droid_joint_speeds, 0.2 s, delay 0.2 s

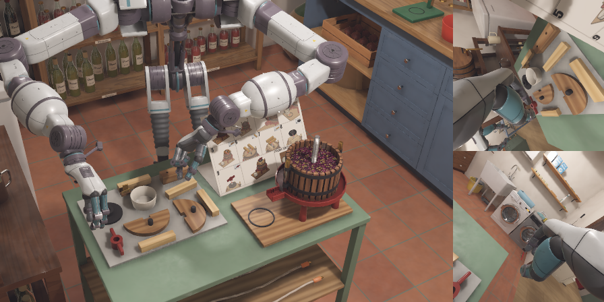R joints 96 64 -84 93 56 -31 18, 860 -401 227, 36 -9 -93, 86 41 30, 37, tips 22 29 153, 30 87 155, 6 87 154. L joints 99 36 -94 111 78 -36 -85, 666 -100 185, 70 -39 -59, 66 67 34, 4, tips 21 -40 153, 24 -75 155, 8 -55 93. Torso joints 495. Base. Camera 2112 -333 1449, -76 20 -62, 23 97 3

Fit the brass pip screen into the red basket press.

[-0.06, -0.02, -0.01, -0.10, 0.07, 0.09, -0.10, 0.69, 0.000, 0.000, 0.000, 0.000, 0.000, 0.000, 0.000, 0.000, 0.000, -0.14, -0.50, 0.05, -0.43, 0.79, -0.38, -0.33, 0.96, 0.000, 0.000, 0.000, 0.000, 0.000, 0.000, 0.000, 0.000, 0.000, 0.004, 0.000, 0.000, 0.00]
